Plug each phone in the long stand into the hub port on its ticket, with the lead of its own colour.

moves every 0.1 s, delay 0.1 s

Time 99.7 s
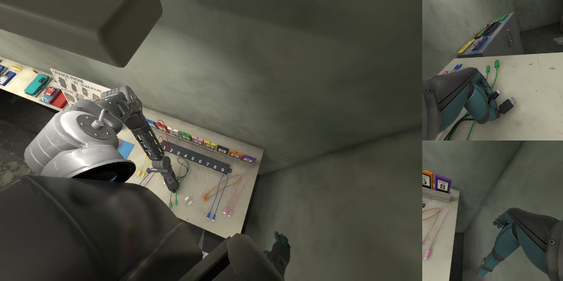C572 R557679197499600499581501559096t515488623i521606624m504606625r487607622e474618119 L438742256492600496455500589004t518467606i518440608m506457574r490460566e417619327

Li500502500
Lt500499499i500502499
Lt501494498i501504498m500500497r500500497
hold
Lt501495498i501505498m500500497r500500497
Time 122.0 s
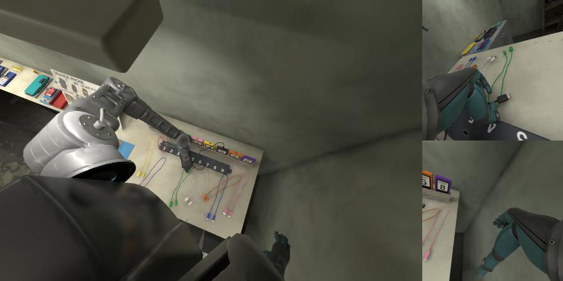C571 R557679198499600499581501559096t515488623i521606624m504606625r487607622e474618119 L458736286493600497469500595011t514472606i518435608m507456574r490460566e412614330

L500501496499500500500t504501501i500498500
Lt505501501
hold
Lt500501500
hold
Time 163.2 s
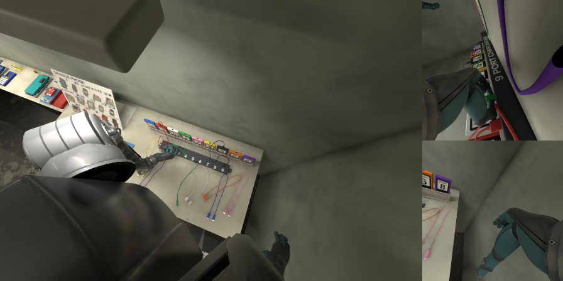C572 R557679197499600499581501559096t515488623i521606624m504606625r487607622e474618119 L439731317530527592405513528002t514465606i518442608m506455563r490457556e398631298

L497504499500501501500
L497504498504505499500
L497504498503503499500
L499500499500500500500
hold
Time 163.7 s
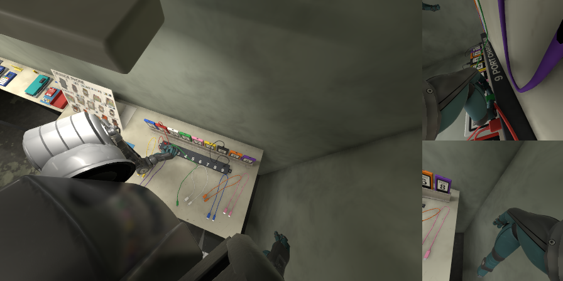C571 R557680197499600499581501559096t515488623i521606624m504606625r487607622e474618119 L439731317532527591405513529002t514465606i518441608m506455563r490457556e398631298

hold
hold
hold
L500500500500500500500
hold
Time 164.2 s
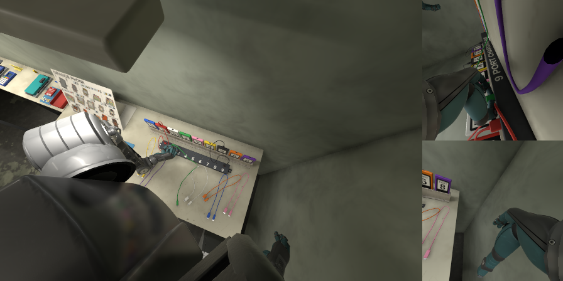C572 R557679197499600499581501559096t515488623i521606624m504606625r487607622e474618119 L439731317532525591405513530002t514466606i518442608m506455563r490457556e398631297

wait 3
Lt506479487i505522485m500500501
L499501500t504487493i502513492m500501504r500502503
L500501500t503498499i500501498m500500506r500501505
L501500499t503503500i499496499m500502508r500503507
L501499498t503504500i499496499m500501508r500502507
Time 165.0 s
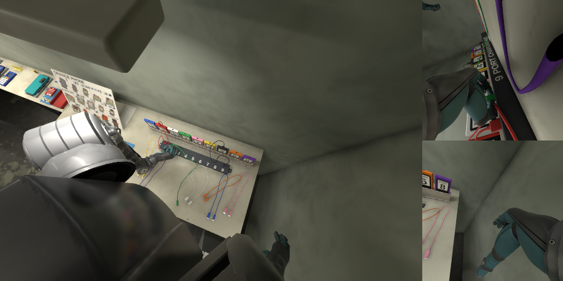C572 R557680197499600499581501559096t515488623i521606624m504606625r487607622e474618119 L439731317532526591405513530004t515467606i518439608m506456569r490459561e398631297

L500499496t503504500i499496499m500500502r500501505
Lt503502500i500498500m500500502
L500499498i500500501m500499502
Li500501500
Li500501500
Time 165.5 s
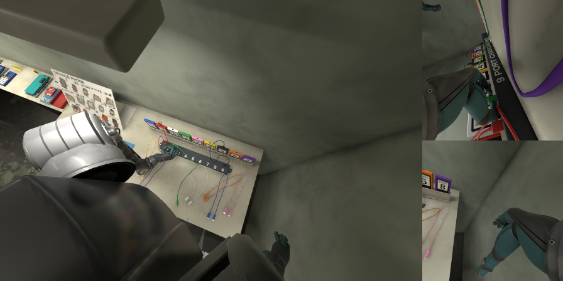C572 R557679197499600499581501559096t515488623i521606624m504606625r487607622e474618119 L439730316532526591405513529009t519470606i518437608m506456574r490460566e398631298

hold
Lt500499500
L498499496
L497497492t499499500
L496494485498500500500
L495492482496499501500
L495490479490499502500t500499500
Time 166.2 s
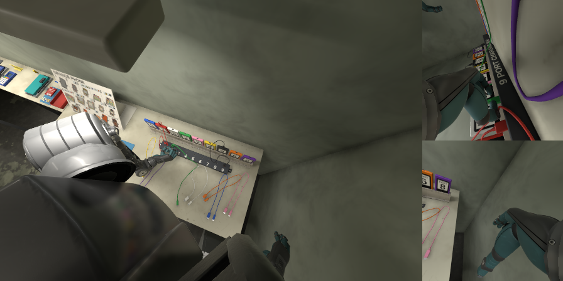C572 R557679197499600499581501559096t515488623i521606624m504606625r487607622e474618119 L438728312532527591405513529008t518470606i518437608m506456574r490460566e395629298

L497489479485499503500t500502500i500498500
L498489478482499504500
L499489475481498504500
L501489471480498504500
L502490470480499503500
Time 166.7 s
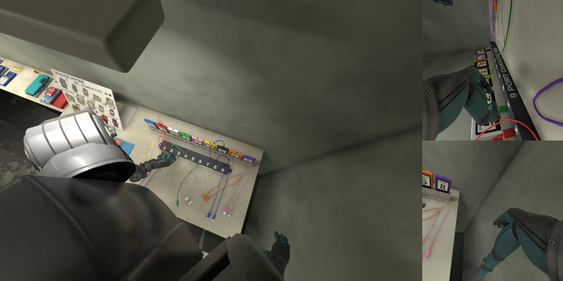C572 R557679197499600499581501559096t515488623i521606624m504606625r487607622e474618119 L436724299526554580403514522011t518471606i518435608m506456575r490460566e387618306

L503492468481499503500e496487512
L505493466481499504500e498490510
L507494464481498504500e499493507
L507496462481498504500
L509499461481498504500
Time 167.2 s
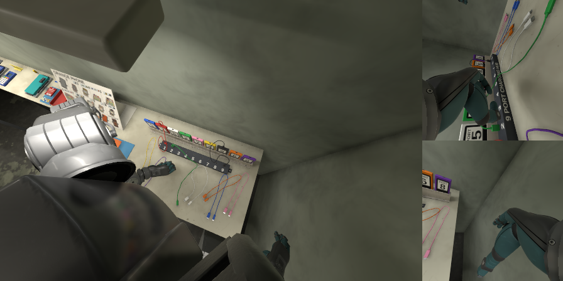C572 R557679197499600499581501559096t515488623i521606624m504606625r487607622e474618119 L438721281519579558402514514011t518471606i518435608m506456575r490460566e386613311

L510500461481499504500
L511502460480499503500
L511504460480498503500
L512507462481498504500
L512509464481498504500
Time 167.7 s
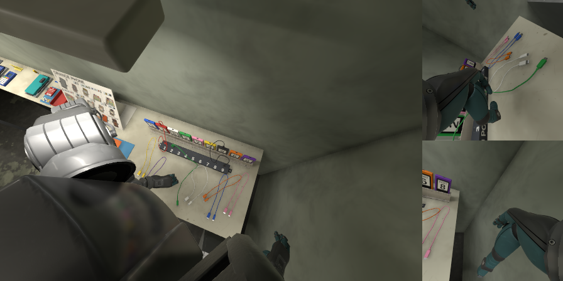C572 R557679197499600499581501559096t515488623i521606624m504606625r487607622e474618119 L443722259512595528401511507011t518471606i518435608m506456575r490460566e386615308

L511513467481499504500
L510515470481499504500
L510519474482499504500
L508521479484498503500
L505521486490499502500
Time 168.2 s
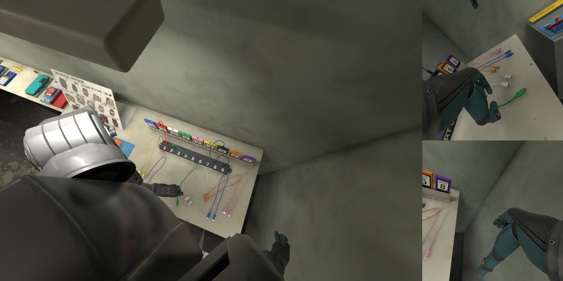C572 R557679197499600499581501559096t515488623i521606624m504606625r487607622e474618119 L448730242505600496400505503011t518471606i518435608m506456575r490460566e391622305

L503518493
L501511497
L500505499
hold
hold
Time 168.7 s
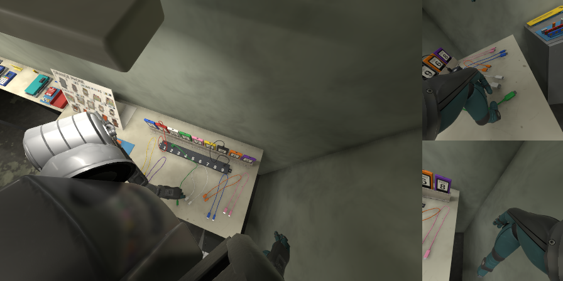C572 R557679197499600499581501559096t515488623i521606624m504606625r487607622e474618119 L449736239504599490400504502011t518471606i518435608m506456575r490460566e393625302

hold
L499502494500498500500e503504497
L499504487500496500500
L499511480500494500500
L498516480500493500500t500495500i500505500
L498516486
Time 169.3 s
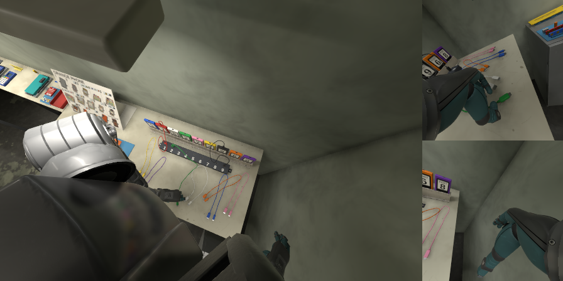C572 R557679197499600499581501559096t515488623i521606624m504606625r487607622e474618119 L449739233504599490400504496011t518471606i518435608m506456575r490460566e394629295

L499512494i501505500
L500507500i501505500
Lt500499500i501505500
Lt500499501i500505500
Lt500501500i500501499m500500499
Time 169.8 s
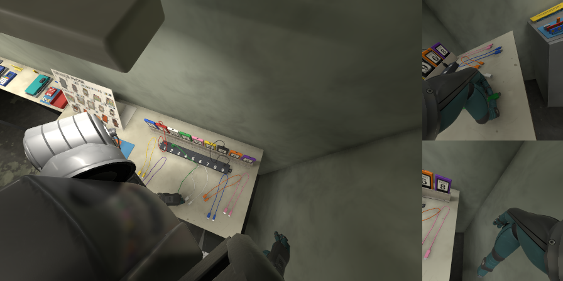C572 R557679197499600499581501559096t515488623i521606624m504606625r487607622e474618119 L448743231505599490400504493002t517467606i519442608m506456575r490460566e395631292

Lt500498499i500502498m500500497r500500498
Lt501497498i501503497r500500497
Lm500500497
Lt501496499i501505498m500500497r500500497
Lm500500497r500500497
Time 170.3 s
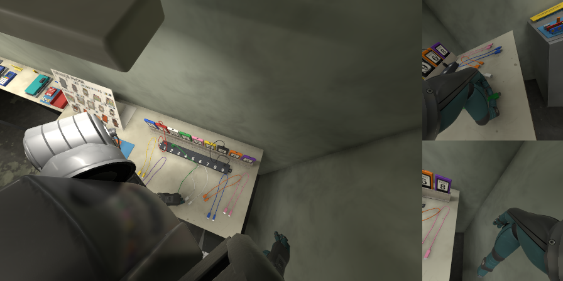C572 R557679197499600499581501559096t515488623i521606624m504606625r487607622e474618119 L448743231505599490400504493001t518466605i519442607m506456571r490459563e395631292

Lm500500497
Lt500495498i501507497m500500497r500500497
L500496501t501490495i502511494m500500497
L500489501t501486493i502514492m500500497r500499497
L500479503504500499500m500500497
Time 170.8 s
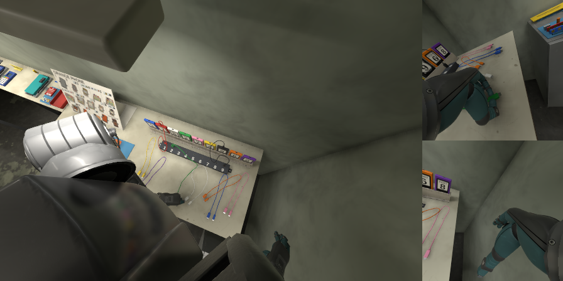C572 R557679197499600499581501559096t515488623i521606624m504606625r487607622e474618119 L448741231505599490400504493001t518465606i520443608m506456566r490459558e394630293

L500472505508501498500t502485492i502515491
L500468508513503498500m500499498r500499499
L501468512517503497500
L501468515519504497500r500499499
L502470518519504497500
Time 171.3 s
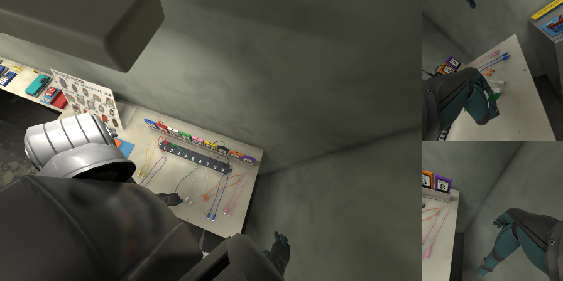C572 R557679197499600499581501559096t515488623i521606624m504606625r487607622e474618119 L449726237509599513400509498001t518465606i518443608m506455563r490458556e388624296

L502472523519503497500
L503473526519503496500e496491509
L502475529519504496500
L503477532519504496500
L503479534519503497500
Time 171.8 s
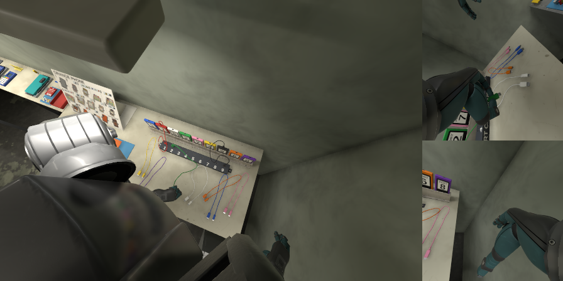C572 R557680197499600499581501559096t515488623i521606624m504606625r487607622e474618119 L450712252517588544401514509001t518465606i518443608m506455563r490457556e385619301

L503480535519503497500
L504482538519503497500
L504483540519504497500
L505485541519504497500
L505487542519503497500
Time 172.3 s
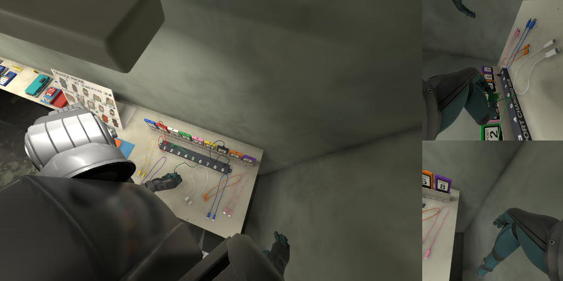C572 R557680197499600499581501559096t515488623i521606624m504606625r487607622e474618119 L452702273524568569403515520001t518465606i518443608m506455563r490457556e384614308

L506489542519503496500
L506490543519503496500
L506492544519504497500
L506494544519504497500
L506496543519503497500
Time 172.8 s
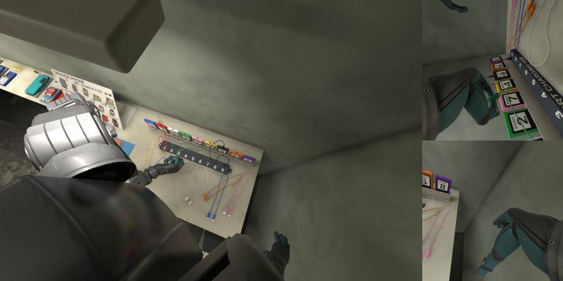C572 R557680197499600499581501559096t515488623i521606624m504606625r487607622e474618119 L456696296533540586405512530001t518465606i518443608m506455563r490457556e386610313

L506497542519503497500e508500509
L506499541518503497500
L507500541517503497500
L508502542513502498500
L509503543507501499500
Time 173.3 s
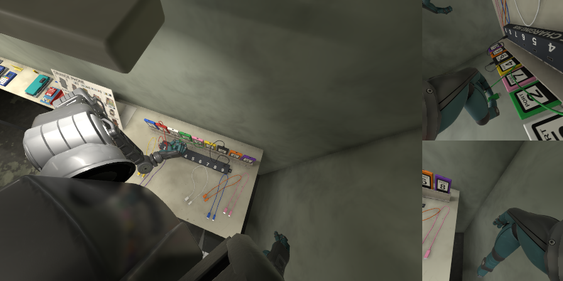C572 R557680197499600499581501559096t515488623i521606624m504606625r487607622e474618119 L459695317538511592408507538001t518465606i518443608m506455563r490457556e389611317

L508503536
L506503523501500500500
L503502511
L501501504
hold
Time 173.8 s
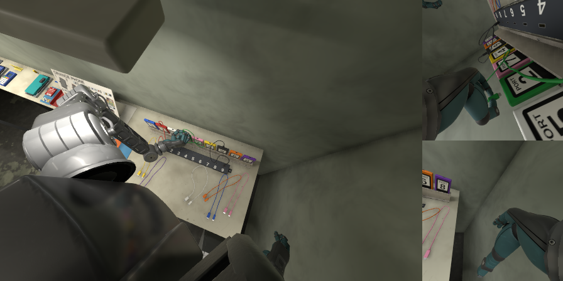C572 R557680197499600499581501559096t515488623i521606624m504606625r487607622e474618119 L462696329539508592408506539001t518465606i518443608m506455563r490457556e391610319

L500500500
hold
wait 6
L500502499498500503500t500485491
L500504498497501506500
L500505498
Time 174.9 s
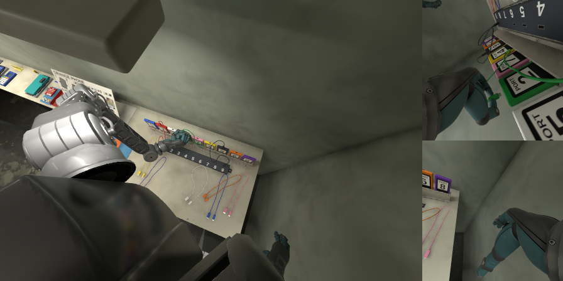C572 R557680197499600499581501559096t515488623i521606624m504606625r487607622e474618119 L462697328539511591408503539001t517465606i518443609m506455563r490457556e391609320

L500505499499500502500
L500505499
L500504500
L500503500
hold
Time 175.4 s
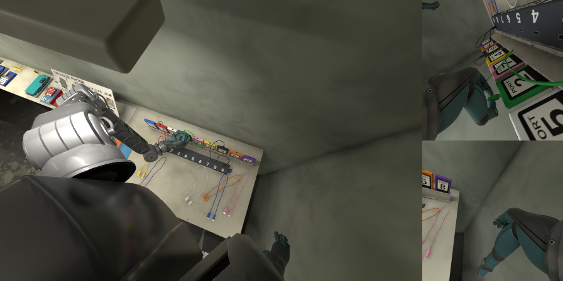C572 R557680197499600499581501559096t515488623i521606624m504606625r487607622e474618119 L462699328539513591408502539001t515465606i518443609m506455563r490457556e391610319

hold
L499501499
Lt504486492i504516489
hold
hold
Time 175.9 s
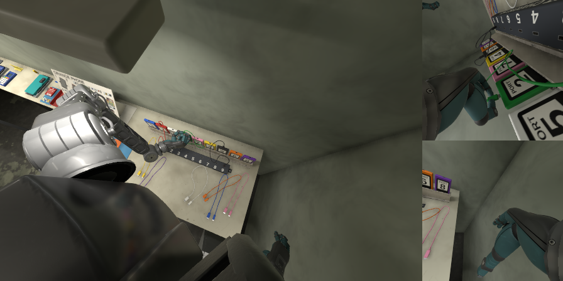C572 R557680197499600499581501559096t515488623i521606624m504606625r487607622e474618119 L462699328539513591408502539001t516465606i518443609m506455563r490457556e391610319

hold
hold
hold
L499502500499500499500t504484491i504518488
L498503500498501497500t504483491
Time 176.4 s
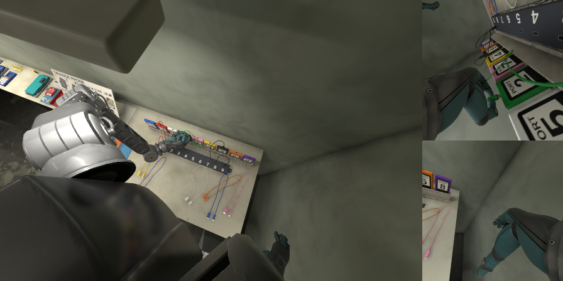C572 R557680197499600499581501559096t515488623i521606624m504606625r487607622e474618119 L462699328539513591408502539001t516465606i518443609m506455563r490457556e391610319

L498504500497502495500i504518487
L497504500497504494500
L497503500497504494500
L498502501496505498500
L500503501493503502500
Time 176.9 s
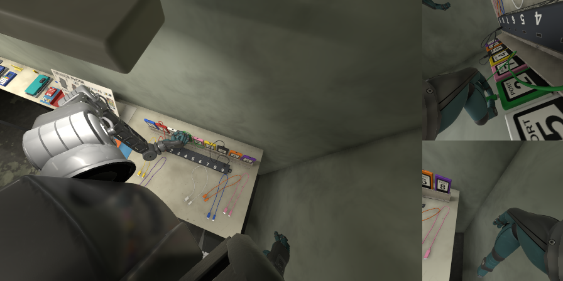C572 R557680197499600499581501559096t515488623i521606624m504606625r487607622e474618119 L462700328545514588411512544000t515464605i519443608m506455563r490457556e391610319

L500503502491497504500
L500503501492490503500
L500503499495486502500
L500503498500485501500
L499504497505487499500
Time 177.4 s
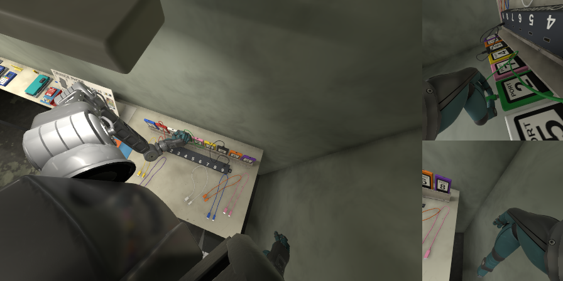C572 R557680197499600499581501559096t515488623i521606624m504606625r487607622e474618119 L462700329530525592405512528000t514464605i519444607m506455563r490457556e390610319

L498504497508493498500
L497503497508500498500t507484491i504516490
L497503498505506499500
L498503499500508501500
L498503501496507502500
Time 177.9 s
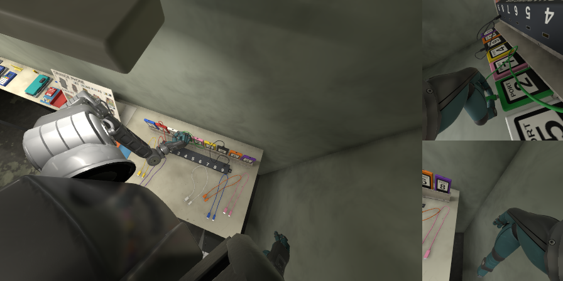C572 R557680197499600499581501559096t515488623i521606624m504606625r487607622e474618119 L462700328531515594405512529000t514464606i519444608m506455563r490457556e391613316

L498503500
hold
L499503498500501500500
hold
hold
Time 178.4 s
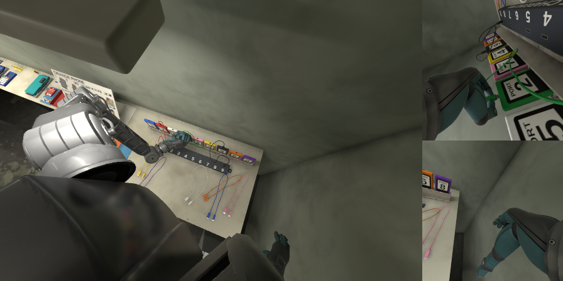C572 R557680197499600499581501559096t515488623i521606624m504606625r487607622e474618119 L462700328534518592406512533000t515464606i519444608m506455563r490457556e391611318

L500497501
L500495502t507485491i503515490
L500495502
L501497500t504485491i503514491
hold
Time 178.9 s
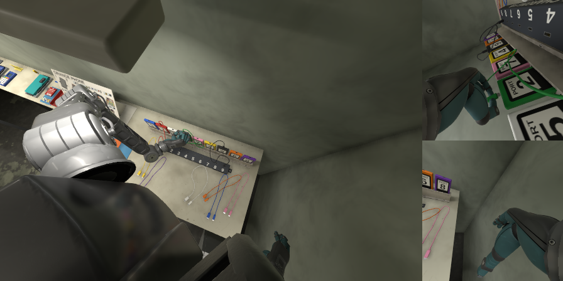C572 R557680197499600499581501559096t515488623i521606624m504606625r487607622e474618119 L462698329535518592406512533000t519465606i519444607m506455563r490457556e390610319

hold
hold
hold
hold
hold
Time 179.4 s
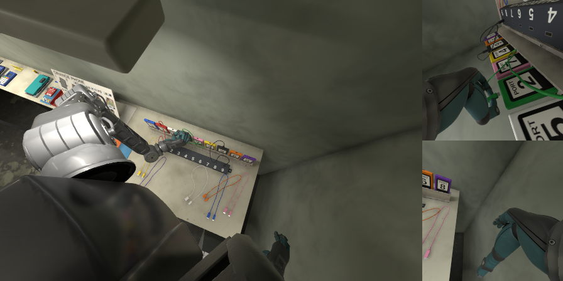C572 R557680197499600499581501559096t515488623i521606624m504606625r487607622e474618119 L462698329535518592406512533000t519465606i519444607m506455563r490457556e390610319

hold
hold
L500500500501502506500
L500499499501505511500
L499499499501506514500
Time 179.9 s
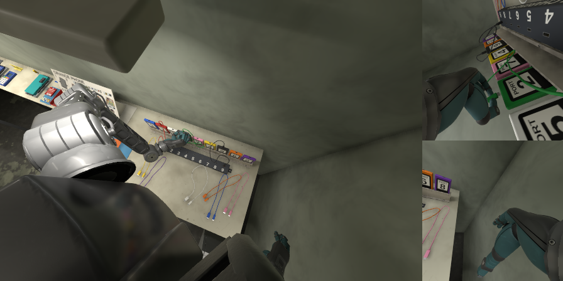C572 R557680197499600499581501559096t515488623i521606624m504606625r487607622e474618119 L462698329536520591407505536000t519465606i519444607m506455563r490457556e390607321

L500500499501506513500
L501502499501504509500
L501503500
L500505499
L499505499
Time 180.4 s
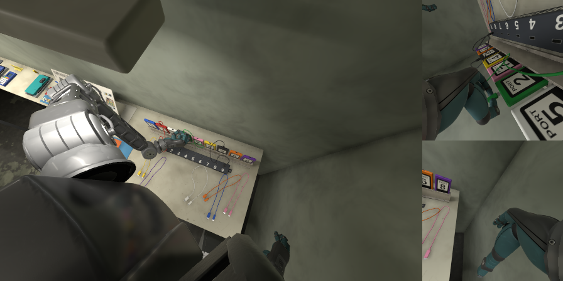C572 R557680197499600499581501559096t515488623i521606624m504606625r487607622e474618119 L462699328538523589409492541000t519465606i519444607m506455563r490457556e390604323

Li503514493
hold
hold
hold
hold
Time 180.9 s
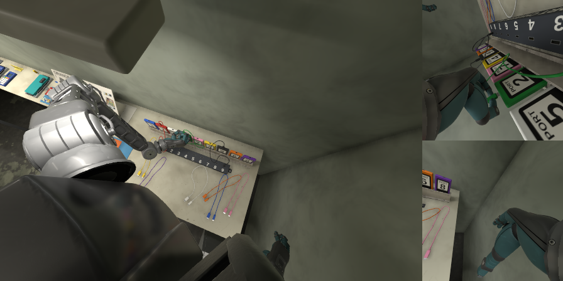C572 R557680197499600499581501559096t515488623i521606624m504606625r487607622e474618119 L462700328538523589409493541000t518465606i519444608m506455563r490457556e390604323

hold
Lt502484491i503515491
L499503500t502483490i503515490
L499504500500501500500
L499504499501503500500i503516490
L498504499502504500500
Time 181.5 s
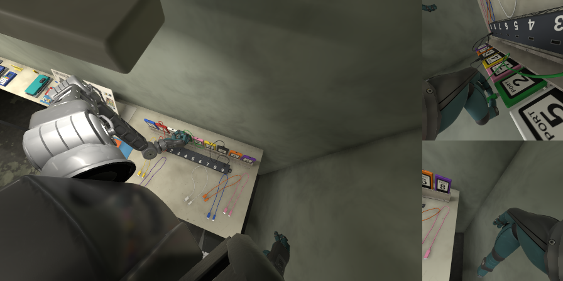C572 R557680197499600499581501559096t515488623i521606624m504606625r487607622e474618119 L462700328539523589410493542000t517465606i519444607m506455563r490457556e390604323

L498504499499504501500
L499504500495503502500
L499504501492498503500
L499503502491491504500
L499504500494486503500
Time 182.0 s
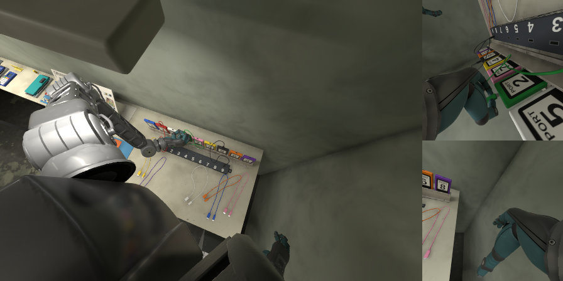C572 R557680197499600499581501559096t515488623i521606624m504606625r487607622e474618119 L462700328540530587410494544000t516464606i519444607m506455563r490457556e390601324

L498504499498485501500
L498504498503487500500
L498504498507491499500
L497504497509498499500
L497504497507505499500
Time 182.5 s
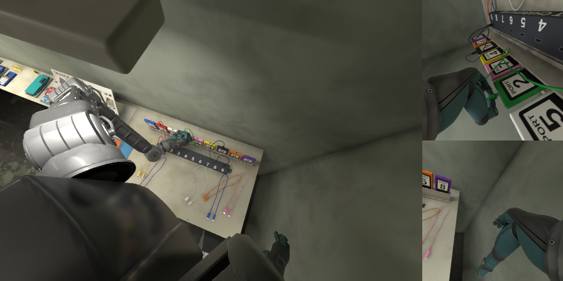C572 R557680197499600499581501559096t515488623i521606624m504606625r487607622e474618119 L462700329522528594403493525000t516464605i519444607m506455563r490457556e390607320

L497504498502508500500
L497504500497508501500
hold
L498504500498502501500
L498504499
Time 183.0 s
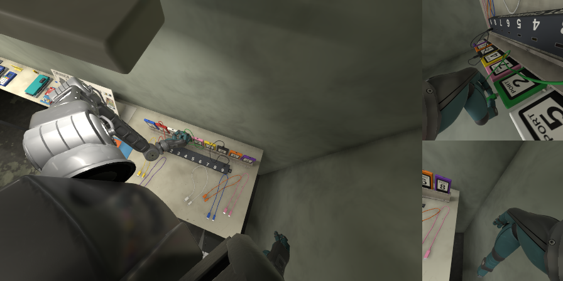C572 R557680197499600499581501559096t515488623i521606624m504606625r487607622e474618119 L462700328532527591406493534000t516464605i519444608m506455563r490457556e389605322

hold
Lt506484491
hold
L500500500500500500500
L500497500t505485491i503515491
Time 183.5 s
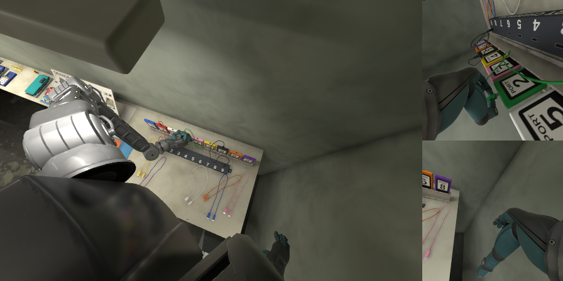C572 R557680197499600499581501559096t515488623i521606624m504606625r487607622e474618119 L462700328532527591407493535000t517464605i519444608m506455563r490457556e389604322

L500496502
L500496502501500500500
L500497501t503486492i503514492
L500498500
hold
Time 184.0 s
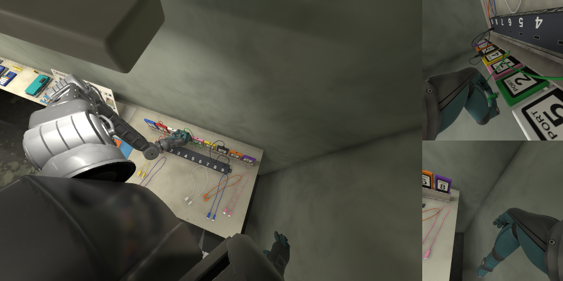C572 R557680197499600499581501559096t515488623i521606624m504606625r487607622e474618119 L462698329532527591407493535000t520464605i519444608m506455563r490457556e389603323

hold
hold
Lt501486493
hold
hold
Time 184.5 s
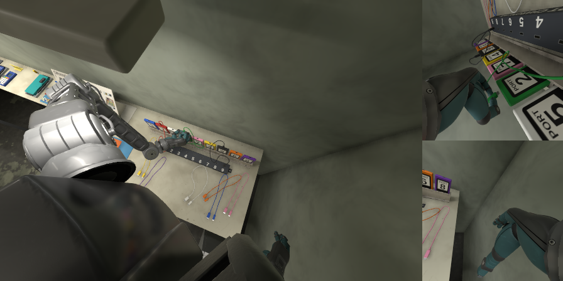C572 R557680197499600499581501559096t515488623i521606624m504606625r487607622e474618119 L462698329532527591407493535000t520464605i518444608m506455563r490457556e389603323

hold
L500501500505504499500
L500501500511507497500
L499501499514509496500
L500501498514510496500
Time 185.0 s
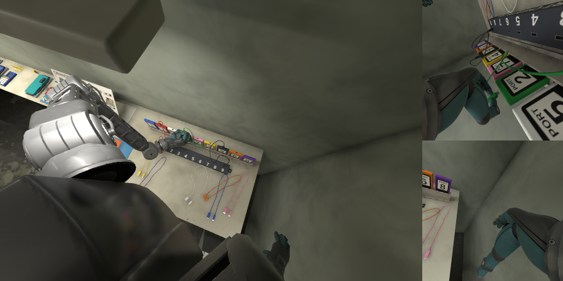C572 R557680197499600499581501559096t515488623i521606624m504606625r487607622e474618119 L462698329538517591409492540000t520464605i518444608m506455563r490457556e390606321

L500501499513510497500
L500501500512509497500
L499502500508506498500t500487493i503515490
L500504500
L500505500
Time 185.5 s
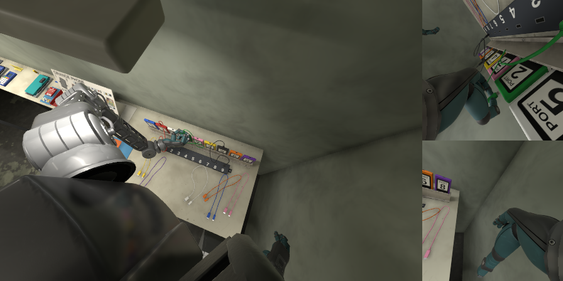C572 R557680197499600499581501559096t515488623i521606624m504606625r487607622e474618119 L463698328551498586415488551000t519464605i519444608m506455563r490457556e391610319

L500505500
hold
hold
hold
hold
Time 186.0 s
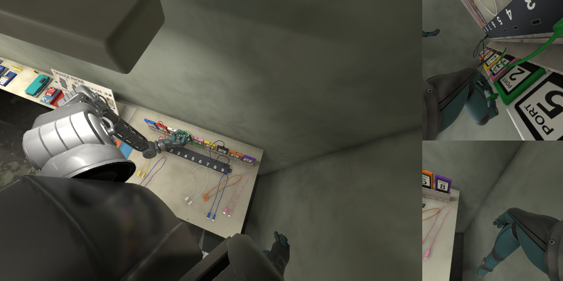C572 R557680197499600499581501559096t515488623i521606624m504606625r487607622e474618119 L463699328551497586415488551000t517464605i519444608m506455563r490457556e391611319

L498503500500501498500t504485493i503516489
L497504500499504494500t504485492i503517488
L496504500499507491500
L496504500500509490500
L496504499499510492500
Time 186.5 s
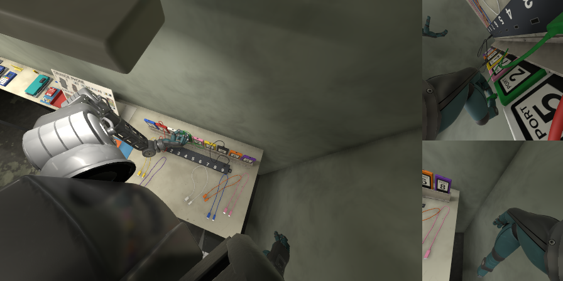C572 R557680197499600499581501559096t515488623i521606624m504606625r487607622e474618119 L462699328558492581418498558000t517464605i518444608m506455563r490457556e393614317

L497503500496511498500
L498503502493508503500
L499503502492502505500
L500503501493494504500
L499504500496488503500
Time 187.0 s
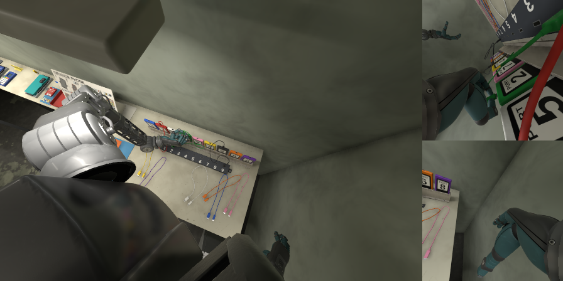C572 R557680197499600499581501559096t515488623i521606624m504606625r487607622e474618119 L463700329563500577423503563000t516464605i519444608m506455563r490457556e393611320

L499504499500486501500
L498504498505488499500
L497504498508493497500
L497504498508501497500
L498504499504506499500
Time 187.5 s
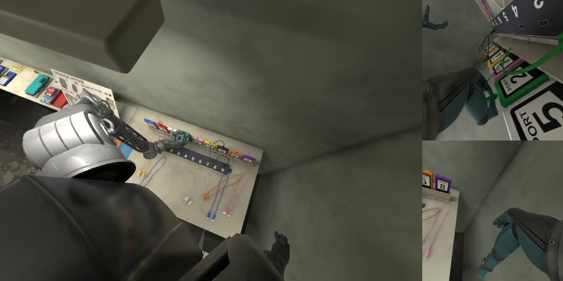C572 R557680197499600499581501559096t515488623i521606624m504606625r487607622e474618119 L462700328552492585415502552000t516464605i519444608m506455563r490457556e393616315

L498503501499508502500
L498503501496507502500
hold
L498504500499501501500
hold
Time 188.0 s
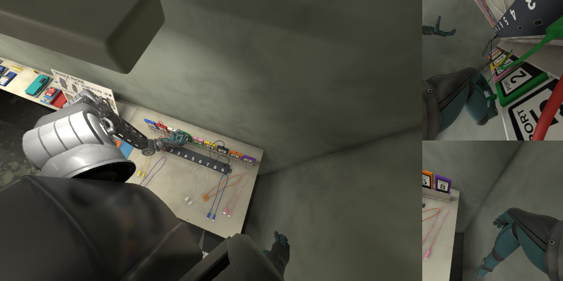C572 R557680197499600499581501559096t515488623i521606624m504606625r487607622e474618119 L462700328559495580420503559000t516464605i519444608m506455563r490457556e393614317

hold
L500497501
L500494502t506486493i504516489
L500494503
Lt503486494i503515490
